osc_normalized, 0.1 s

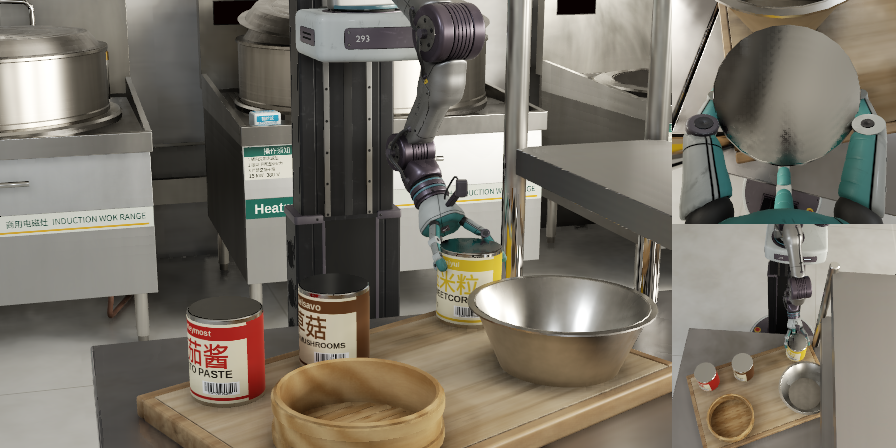R 373 74 106, 69 16 -71, -15 -92 -36, 106, tips 0 -60 126, 55 32 124, -48 28 124. Camera 1892 -513 600, -94 24 -25, 25 97 -1

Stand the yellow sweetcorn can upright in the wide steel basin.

[-0.001, -0.006, 0.011, 0.000, 0.000, 0.000, -0.52, 0.000, 0.000, 0.000, 0.000, 0.000, 0.000, 0.000, 0.000, 0.000]
